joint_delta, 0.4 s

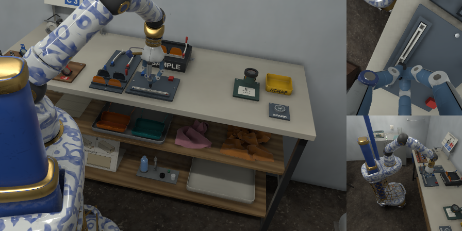R joints 77 45 37 91 -33 61 -5, 353 -391 65, -10 4 -99, 91 -39 -11, 0, tips 0 -8 146, 3 2 143, -8 6 146. Torso joints 519. Base. Camera -744 -221 798, 75 -19 -63, -18 -98 7

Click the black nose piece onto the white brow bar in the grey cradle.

R494498488505503492530500t500510494i493495496m512491492
